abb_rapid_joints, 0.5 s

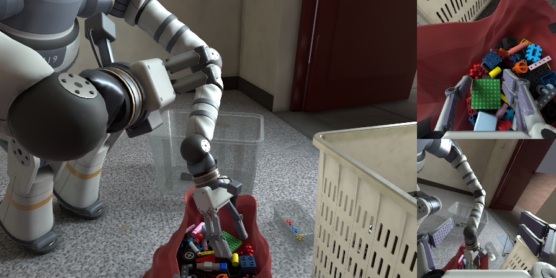R joints 151 40 44 84 24 -73 32, 500 -71 521, -26 96 -8, 89 27 37, 120. L joints 100 22 74 79 21 48 84, 547 78 120, 49 -10 -87, -18 -98 1, 66. Torso joints 33. Camera 771 -429 618, -45 80 -40, 87 50 0
T_ROB_R: MoveAbsJ [151.1,40.3,43.6,83.8,24.3,-72.5,32.5], vmax, fine, tool0;
T_ROB_R: g_MoveTo 120.0;
T_ROB_L: MoveAbsJ [100.4,21.7,74.2,78.9,21.1,48.2,83.6], vmax, fine, tool0;
T_ROB_L: g_MoveTo 65.9;
Set_torso [33.4];

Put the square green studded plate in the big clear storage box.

T_ROB_L: MoveAbsJ [100.3,21.7,74.2,78.9,20.9,48.1,83.7], vmax, fine, tool0;
T_ROB_L: g_MoveTo 51.9;
